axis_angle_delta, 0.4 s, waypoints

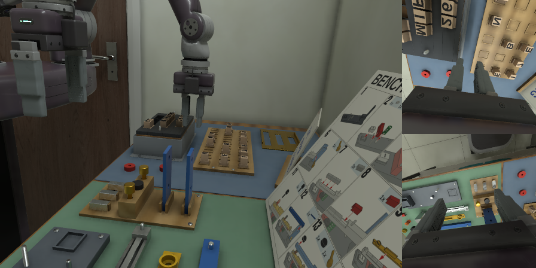R 280 -226 199, 0 0 -100, -1 100 0, 94. L 436 79 101, -1 0 -100, 100 1 -1, 24. Base. Camera 551 -617 292, -12 95 -30, 99 15 5

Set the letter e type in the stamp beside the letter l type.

right position: 0.0 0.0 0.0; rotation: 0.54 0.84 -0.08 0.1
left position: 9.0 -3.7 -4.0; rotation: -0.36 -0.93 0.04 0.6
base: 0.0 0.0 0.0
